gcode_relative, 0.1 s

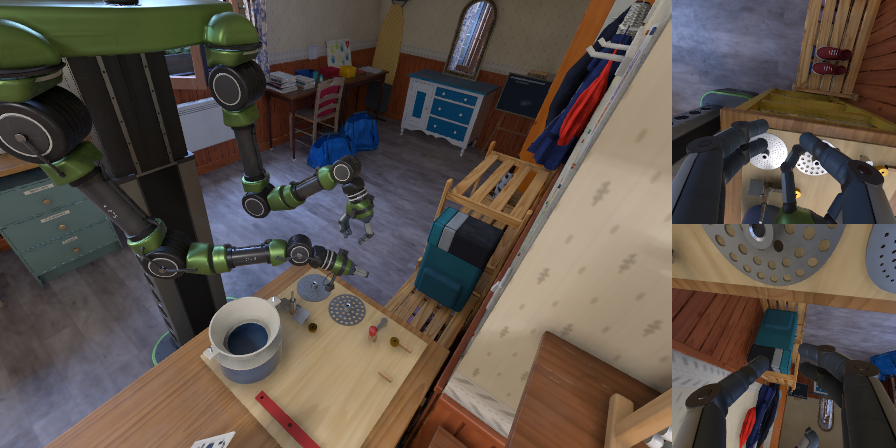R 510 295 901, 17 71 -69, -96 -3 -26, 32, tips 0 -25 146, 12 24 147, -12 24 147. L 442 352 974, -6 0 -100, 100 5 -6, 33, tips 0 26 145, 12 -25 146, -12 -25 146. Base. Camera 868 -329 1654, -47 63 -62, 77 64 7

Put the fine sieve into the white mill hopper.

T1 G91 G1 X-17.9 Y-16.6 Z-5.2 A-8.5 B2.7 C-0.3 S31.8
T2 G91 G1 X0.0 Y0.0 Z0.0 A0.0 B0.0 C0.0 S33.5
